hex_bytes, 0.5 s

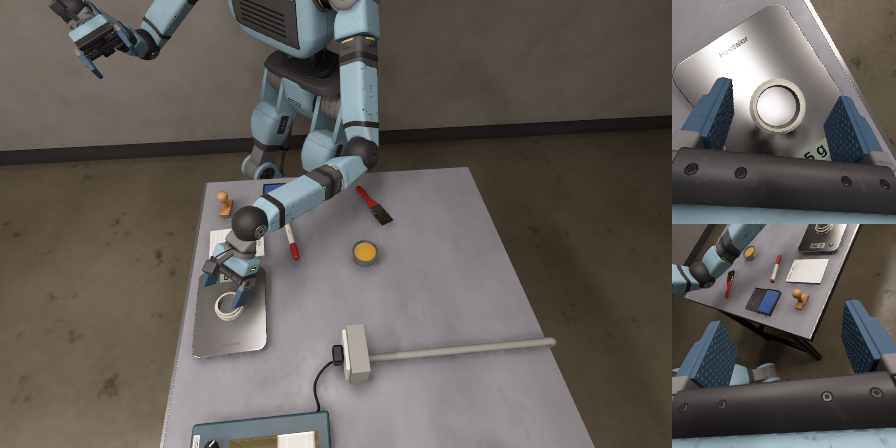R -551 469 859, 64 37 -68, -77 26 -58, 94. L -244 737 359, -39 74 -55, -82 0 58, 82. Camera 837, 1 80 60, 100 -1 0

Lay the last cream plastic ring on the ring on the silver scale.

8008007FF8008008000007E780344C800800800215
